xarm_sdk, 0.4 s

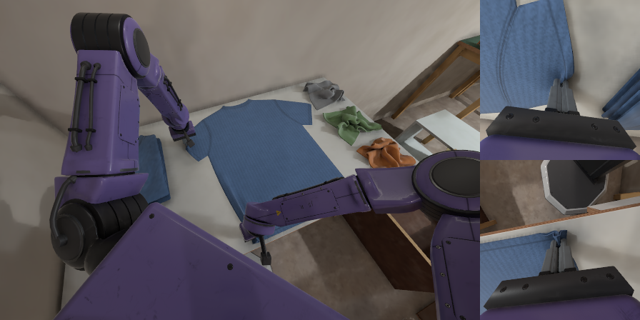R 239 47 814, 0 0 -100, -77 64 0, 6. L 449 497 817, 13 16 -98, -77 64 0, 3. Base. Head 29 57. Camera 109 33 1470, 47 26 -84, 48 -88 0
right.set_servo_cartesian([238.8, 47.1, 814.3, -180.0, 0.4, -129.5])
right.set_gripper_position(55)
left.set_servo_cartesian([448.5, 497.1, 816.7, -179.9, 11.7, -129.4])
left.set_gripper_position(27)
base.move(0.0, 0.0, 0.0)
head.move(28.6, 57.4)

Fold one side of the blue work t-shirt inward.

right.set_servo_cartesian([242.2, 44.7, 811.2, -179.9, 0.2, -129.6])
right.set_gripper_position(68)
left.set_servo_cartesian([451.4, 495.2, 812.5, -179.8, 11.6, -129.4])
left.set_gripper_position(0)
